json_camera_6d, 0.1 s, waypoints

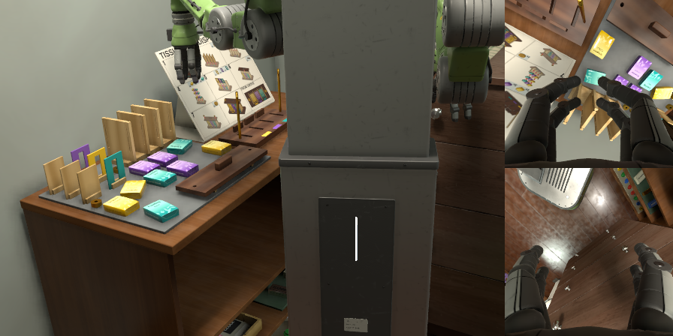R 485 -155 1549, 6 91 40, -32 -36 87, 126, tips 18 -74 147, 18 74 147, -18 74 147, -18 -74 147. L -174 -256 1703, 7 91 41, -9 41 -91, 24, tips 18 20 146, 18 -20 146, -18 -20 147, -18 20 147. Base. Camera 672, -7 -91 -41
{"right": {"position": [0.485, -0.155, 1.549], "rotation": [-0.945, 0.185, -0.270, -0.322, -0.365, 0.874], "gripper": 0.126, "thumb": [0.018, -0.074, 0.147], "index": [0.018, 0.074, 0.147], "middle": [-0.018, 0.074, 0.147], "ring": [-0.018, -0.074, 0.147]}, "left": {"position": [-0.174, -0.256, 1.703], "rotation": [0.993, -0.025, -0.115, -0.095, 0.414, -0.905], "gripper": 0.024, "thumb": [0.018, 0.020, 0.146], "index": [0.018, -0.020, 0.146], "middle": [-0.018, -0.020, 0.147], "ring": [-0.018, 0.020, 0.147]}, "base": [0.000, 0.000, 0.000]}

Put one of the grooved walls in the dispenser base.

{"right": {"position": [0.485, -0.155, 1.549], "rotation": [-0.945, 0.185, -0.270, -0.322, -0.365, 0.874], "gripper": 0.126, "thumb": [0.018, -0.074, 0.147], "index": [0.018, 0.074, 0.147], "middle": [-0.018, 0.074, 0.147], "ring": [-0.018, -0.074, 0.147]}, "left": {"position": [-0.213, -0.243, 1.730], "rotation": [0.963, 0.044, -0.266, -0.258, 0.433, -0.863], "gripper": 0.022, "thumb": [0.018, 0.020, 0.147], "index": [0.018, -0.019, 0.147], "middle": [-0.018, -0.019, 0.147], "ring": [-0.018, 0.019, 0.147]}, "base": [0.000, 0.000, 0.000]}
